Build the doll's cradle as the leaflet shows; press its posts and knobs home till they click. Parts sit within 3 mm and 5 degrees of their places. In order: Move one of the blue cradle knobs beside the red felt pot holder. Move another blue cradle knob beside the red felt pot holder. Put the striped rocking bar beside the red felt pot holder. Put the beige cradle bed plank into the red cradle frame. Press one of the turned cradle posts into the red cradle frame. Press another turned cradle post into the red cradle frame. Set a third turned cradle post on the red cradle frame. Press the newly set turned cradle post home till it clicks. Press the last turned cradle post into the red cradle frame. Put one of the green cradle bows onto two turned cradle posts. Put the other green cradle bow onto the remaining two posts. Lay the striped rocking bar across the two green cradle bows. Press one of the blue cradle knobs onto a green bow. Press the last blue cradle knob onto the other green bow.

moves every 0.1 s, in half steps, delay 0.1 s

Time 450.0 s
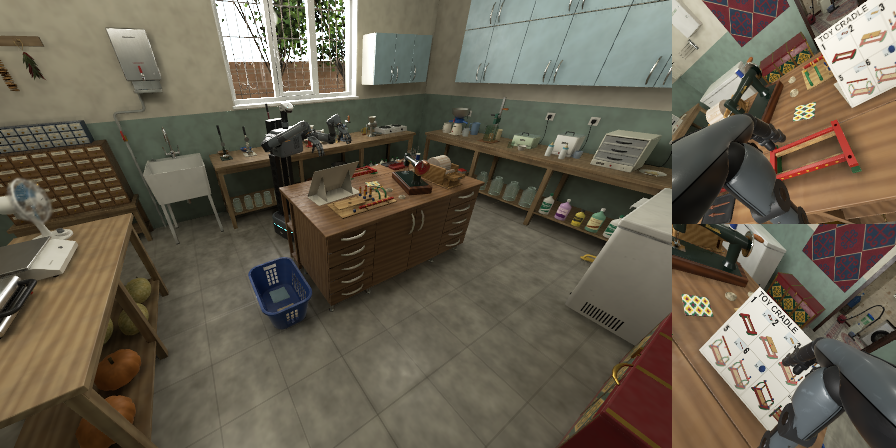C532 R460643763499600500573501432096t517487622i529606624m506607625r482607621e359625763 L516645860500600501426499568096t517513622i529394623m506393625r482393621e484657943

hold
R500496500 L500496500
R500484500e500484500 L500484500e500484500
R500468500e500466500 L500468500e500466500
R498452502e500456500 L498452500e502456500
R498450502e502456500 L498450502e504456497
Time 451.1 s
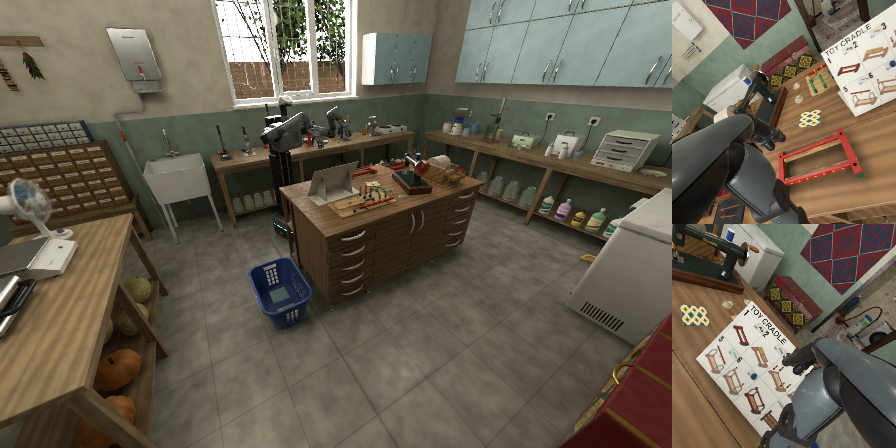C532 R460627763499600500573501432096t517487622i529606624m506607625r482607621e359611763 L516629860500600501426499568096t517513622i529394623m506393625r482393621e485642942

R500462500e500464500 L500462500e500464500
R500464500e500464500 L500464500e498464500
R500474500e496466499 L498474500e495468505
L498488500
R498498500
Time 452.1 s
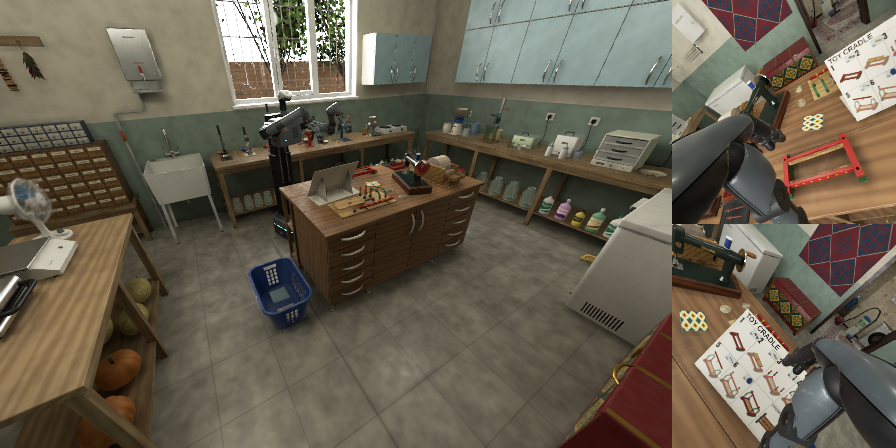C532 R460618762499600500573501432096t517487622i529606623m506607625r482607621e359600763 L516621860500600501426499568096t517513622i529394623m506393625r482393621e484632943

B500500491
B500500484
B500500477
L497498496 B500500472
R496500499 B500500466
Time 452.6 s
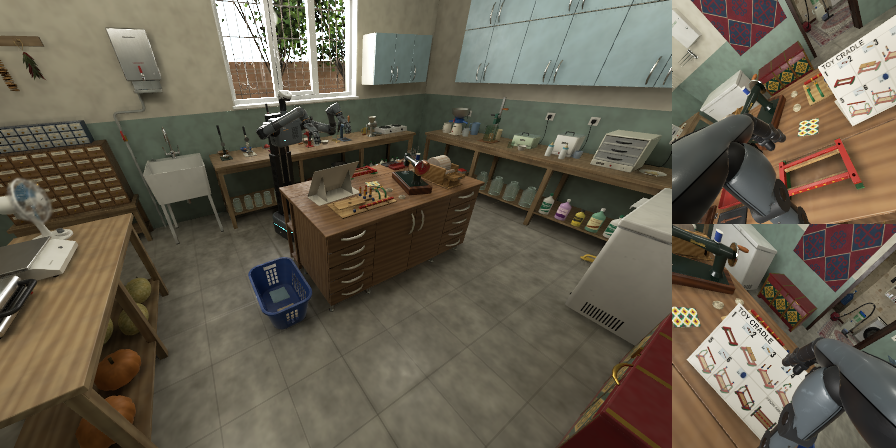C532 R455618759499600500571501429096t517487622i529606623m506607625r482607621e354600763 L515621854500600500429499570096t517513622i529394623m506393625r482393621e486632938

B500500460
B500500455
B500500450
R498500498 B500500445
L498500498 B500500440
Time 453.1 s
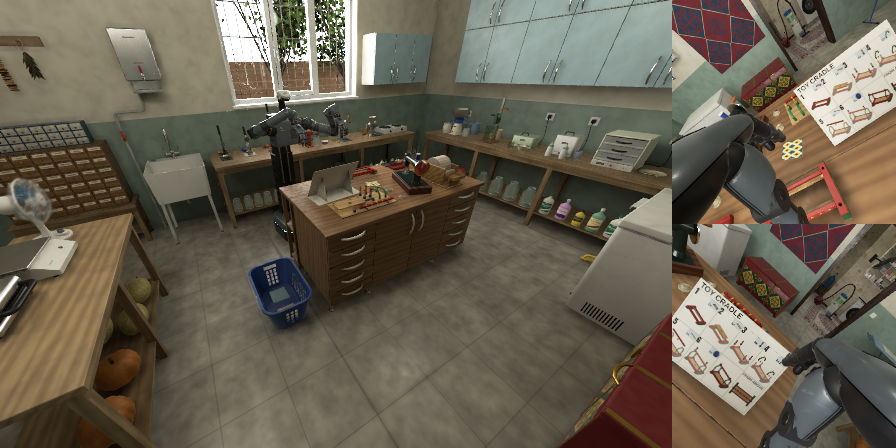C532 R431618746499600500557501418096t517487622i529606623m506607625r482607621e334600767 L506620829500600501442499582096t517513622i529394623m506393625r482393621e492632919

B500500436
B500500432
B500500428
B500500424
L500498500 B500500421
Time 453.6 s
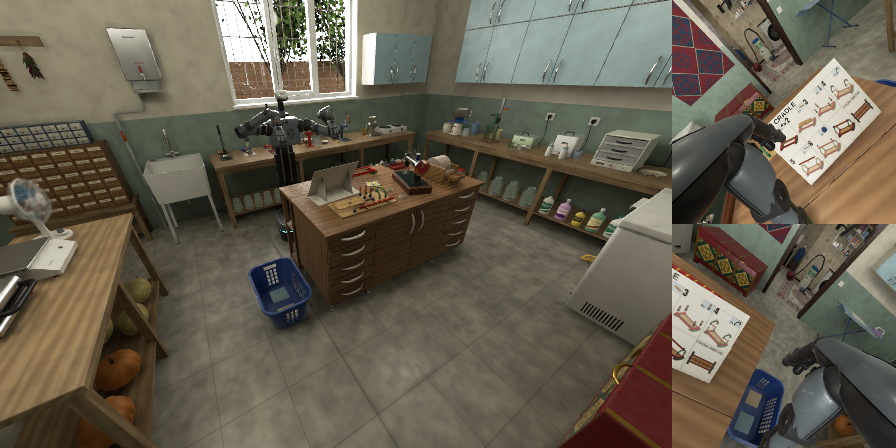C532 R393618734499600500535501406096t517487622i529606623m506607625r482607621e306600779 L486621796500600501464499593096t517513622i529394623m506393625r482393621e496632888

B500500418
B500500416
B500500414
R498498502 B500500414
B500500413
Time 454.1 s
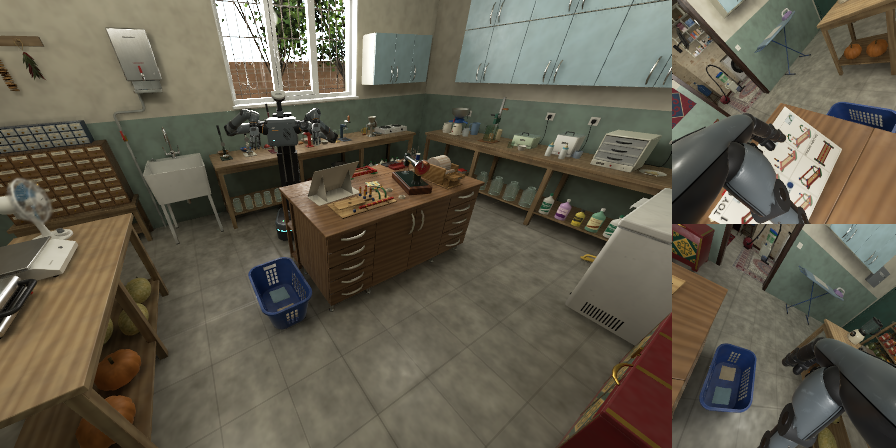C532 R344618734500600501505501400096t517487622i529606623m506607625r482607621e275600802 L452621764500600501494499600096t517513622i529394623m506393625r482393621e489632849

B500500413
B500500412
L498500500 B500500413
B500500414
B500500416
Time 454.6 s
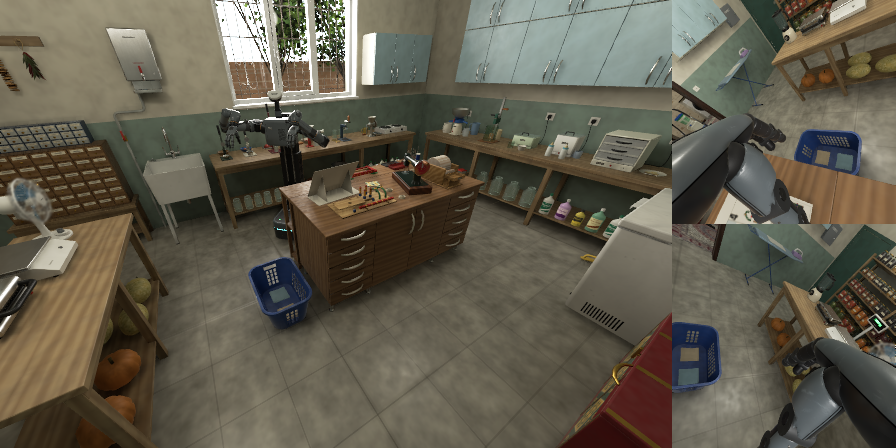C532 R296618750500600501473501404096t517487622i529606623m506607625r482607621e252600836 L408621743500600501526499596096t517513622i529394623m506393625r482393621e470632813

B500500418
B500500421
L502498502 B500500424
B500500428
B500500431
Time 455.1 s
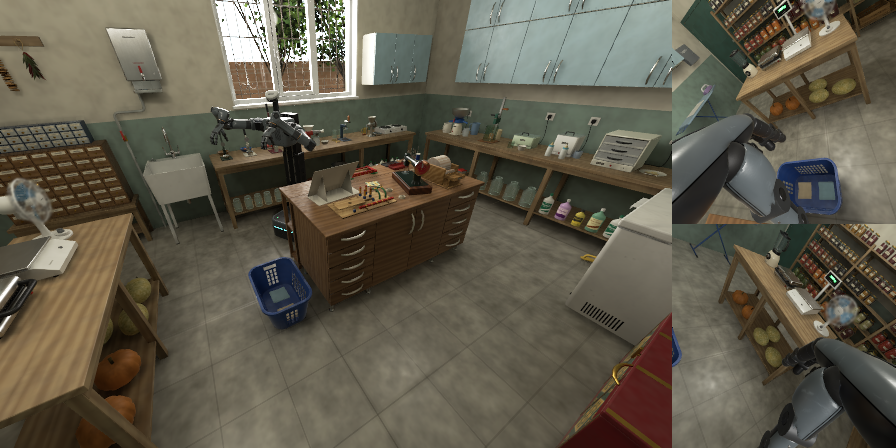C532 R258618777500600501446501416096t517487622i529606623m506607625r482607621e241600873 L363620738501600501554499584096t517513622i529394623m506393625r482393621e442632786

R502500500 B500500435
B500500439
B500500444
L502500500 B500500449
B500500455
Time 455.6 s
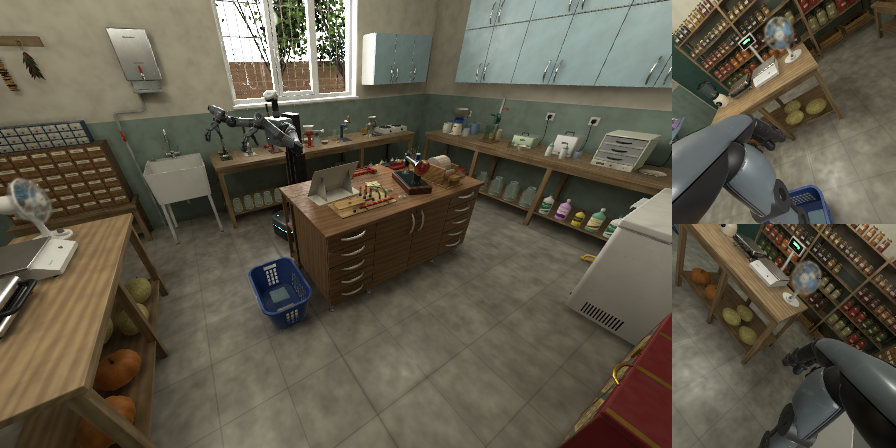C532 R235618805500600501428501430096t517487622i529606623m506607625r482607621e241600903 L329620743501600500571499570096t517513622i529394623m506393625r482393621e416632771

B500500461
R502500498 L502500500 B500500467
B500500472
L504500499 B500500478
B500500484
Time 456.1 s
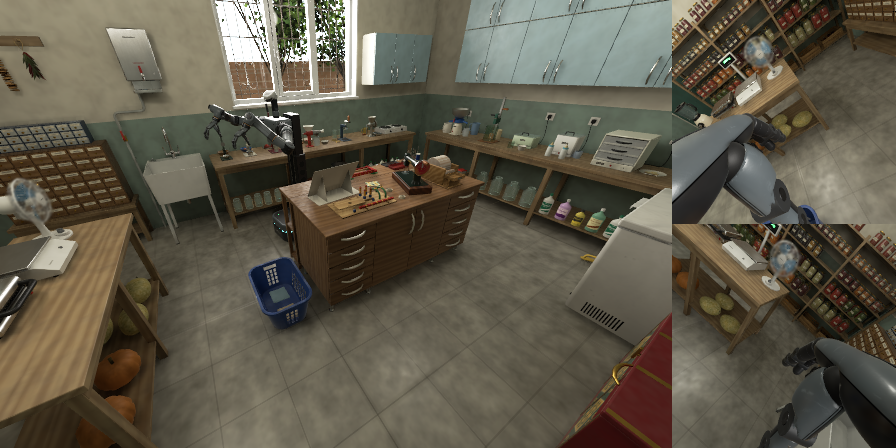C532 R225618822500600501420501440096t517487622i529606623m506607625r482607621e244600921 L310620749501600500580499560096t517513622i529394623m506393625r482393621e398632765

R502498498 B500500491
L502500498
hold
hold
hold
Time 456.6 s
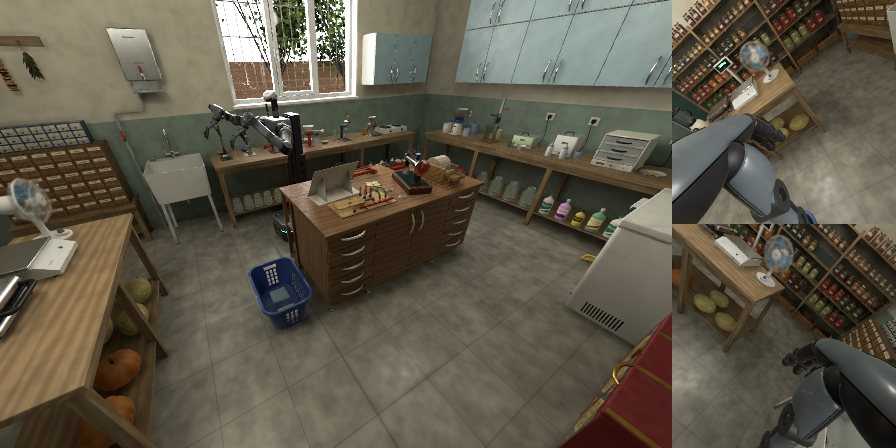C532 R224618826500600501418501442096t517487622i529606623m506607625r482607621e245600925 L307620751501600500581499558096t517513622i529394623m506393625r482393621e395632764

hold
hold
B503500500
B511500502
B522500504
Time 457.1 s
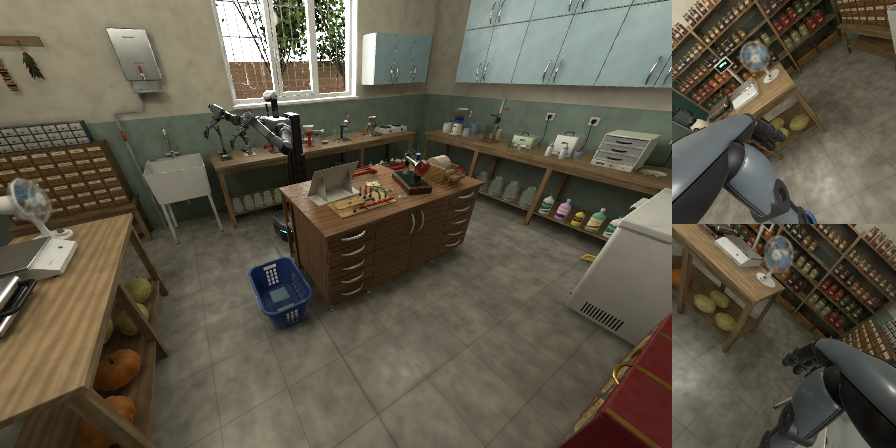C532 R223618825500600501418500442096t517487622i529606623m506607625r482607621e245600924 L307620750500600500581500558096t517513622i529394623m506393625r482393621e394632764

B533500506
B542500507
B551500509
B557501511
B561501511
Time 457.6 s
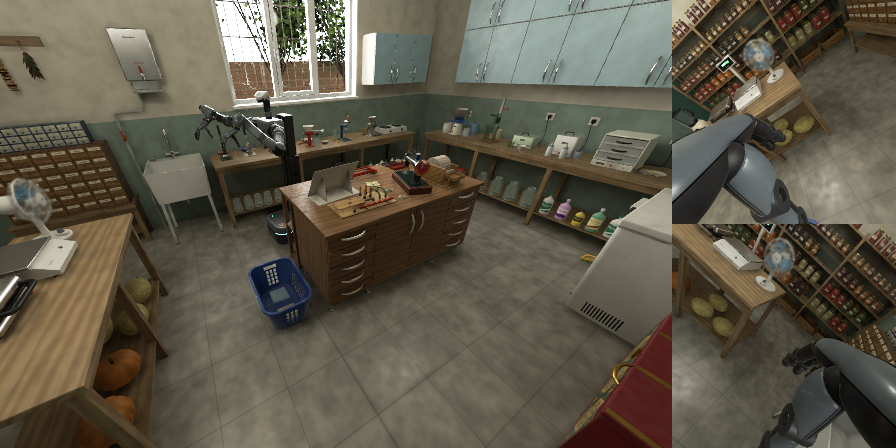C532 R207618809500600501420500440096t517487622i529606623m506607625r482607621e229600911 L293620736501600500580499560096t517513622i529394623m506393625r482393621e382632754

B563501511
B563501509
B561501510
B557500509
B551500508
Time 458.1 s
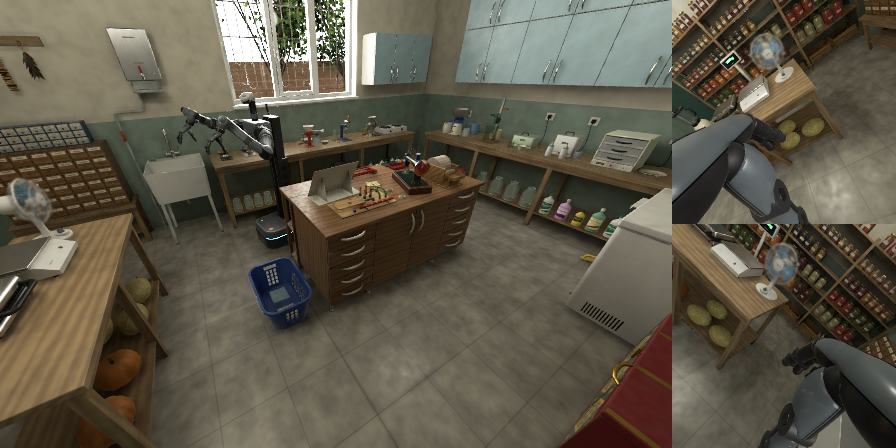C532 R184619782500600501422501437096t517487622i529606623m506607625r482607621e201600885 L272621713501600501577499563096t517513622i529394623m506393625r482393621e361632735

B544500508
B534500507
B524500504
B513500502
B505500501
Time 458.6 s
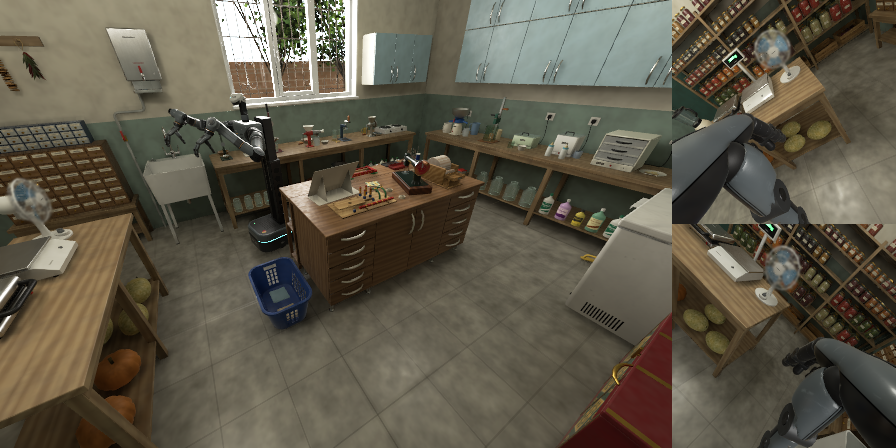C532 R171619767500600501424501435096t517487622i529606623m506607625r482607621e184600868 L261621700501600501576499565096t517513622i529394623m506393625r482393621e347632722

B503500502
B506500505
B511500508
B516500510
B520500513
